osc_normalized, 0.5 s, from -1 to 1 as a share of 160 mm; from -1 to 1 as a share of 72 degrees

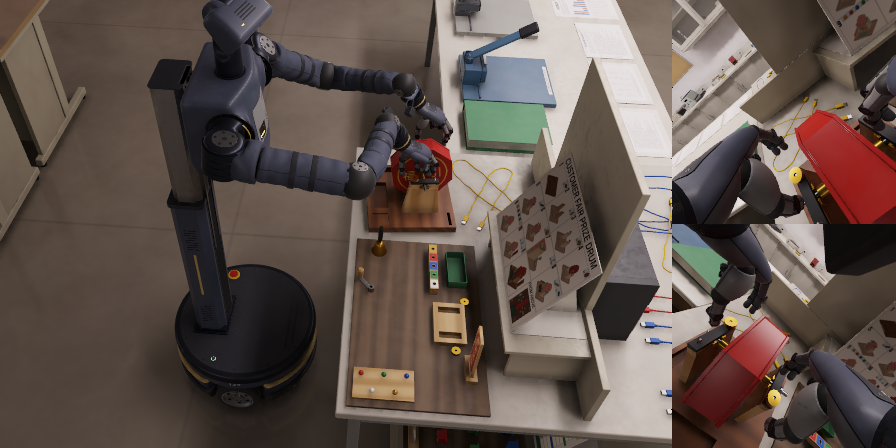R 568 100 199, 0 0 -100, 98 19 0, 64, tips 15 9 124, 24 87 125, 6 87 125, -10 40 66, -21 39 60. L 618 256 201, 0 0 -100, -100 -1 0, 67, tips 15 -7 125, 24 -89 125, 6 -89 125, -10 -40 66, -21 -39 59. Base. Camera 425 -1412 1535, -4 69 -73, 100 8 2

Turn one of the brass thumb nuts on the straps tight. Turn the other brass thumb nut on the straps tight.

[0.000, 0.000, 0.000, 0.000, 0.000, 0.000, 0.41, 0.003, 0.073, -0.006, -0.003, -0.073, -0.004, 0.000, -0.068, -0.003, 0.000, 0.000, 0.000, 0.000, 0.000, 0.000, 0.000, 0.000, 0.000, 0.000, 0.000, 0.000, 0.24, 0.000, -0.072, 0.002, 0.000, 0.072, 0.001, 0.000, 0.070, 0.000, 0.000, 0.000, 0.000, 0.000, 0.000, 0.000, 0.000, 0.000, 0.000]
